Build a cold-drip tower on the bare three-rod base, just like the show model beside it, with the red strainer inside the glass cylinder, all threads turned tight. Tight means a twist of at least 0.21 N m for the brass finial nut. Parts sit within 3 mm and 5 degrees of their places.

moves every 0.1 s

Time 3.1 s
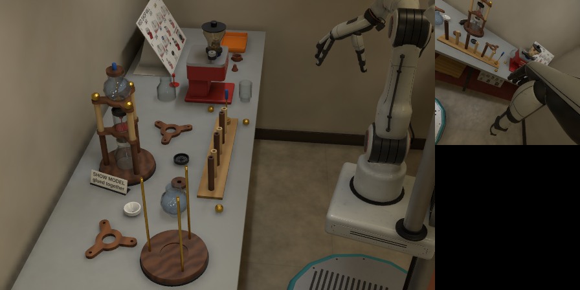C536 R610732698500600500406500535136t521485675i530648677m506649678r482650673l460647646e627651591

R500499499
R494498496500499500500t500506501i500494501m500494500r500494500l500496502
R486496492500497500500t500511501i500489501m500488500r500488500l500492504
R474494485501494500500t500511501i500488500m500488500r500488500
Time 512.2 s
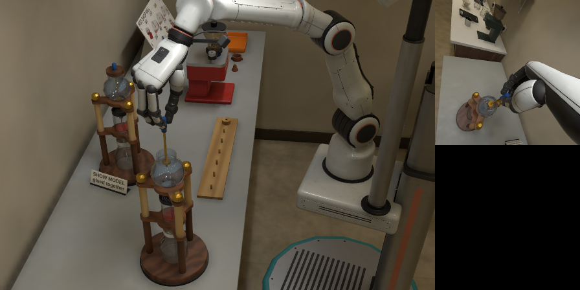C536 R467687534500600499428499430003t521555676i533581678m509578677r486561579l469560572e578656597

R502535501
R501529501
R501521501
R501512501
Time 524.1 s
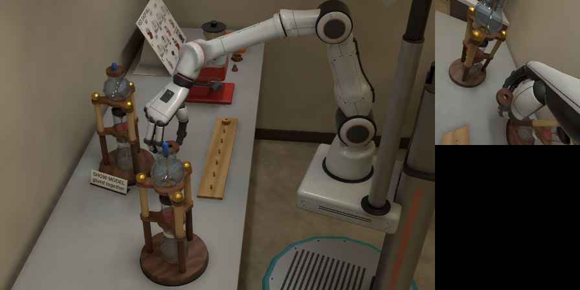C536 R462746590500600500428500431050t521531676i534602678m509603678r486561579l469560572e580655611

R499455472
R498455472
R498455471
R500456472500500500500
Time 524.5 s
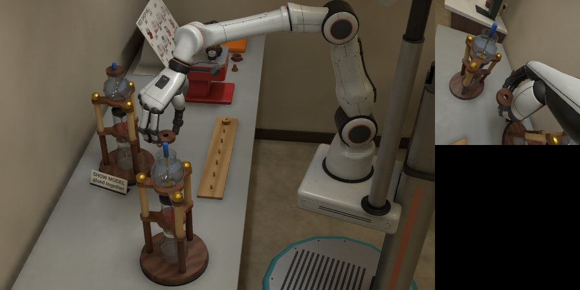C536 R461727578500600500428500430050t521532676i534602678m509603678r486561579l469560572e583654609

R500455472
R501455471
R502456470500500501500
R503458468
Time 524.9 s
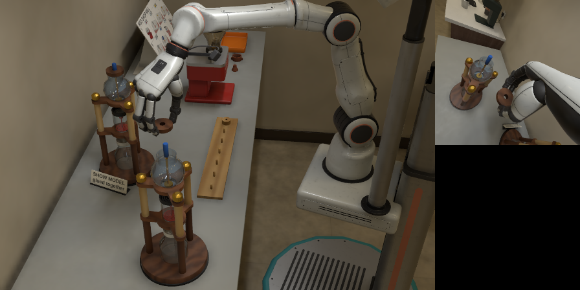C536 R461708564499600500428500431050t521532676i534602678m509603678r486561579l469560572e584654606

R505461465
R506466462
R508472458
R510480455
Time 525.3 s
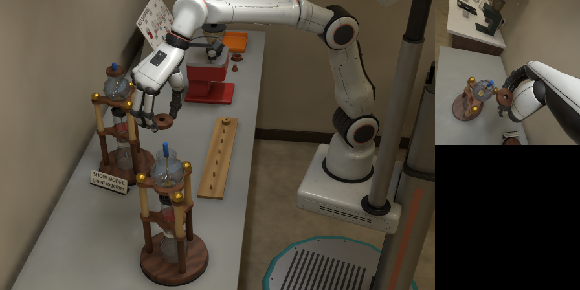C536 R464694547499600501428500431050t521532676i534602678m509603678r486561579l469560572e581655602

R510492456
R510500461499499500500
R507507475t502512498m499494497
R504509489498500500500
